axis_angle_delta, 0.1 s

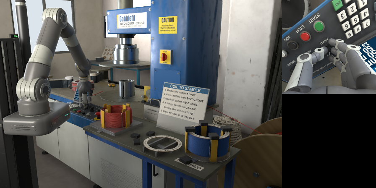R 98 532 30, -5 13 -99, -33 93 14, 8, tips 0 -16 176, 30 7 178, 0 15 178, -30 7 178. Base. Camera 712 -1057 496, -14 96 -23, 99 14 -1

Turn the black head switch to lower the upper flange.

position: 0.0 0.0 -0.1; rotation: 0.00 0.00 1.00 5.0; gripper: 0.0; thumb: 0.0 0.9 -0.4; index: 0.0 -0.5 -0.2; middle: 0.0 -0.7 -0.2; ring: 0.0 -0.4 -0.2
base: 0.0 0.0 0.0
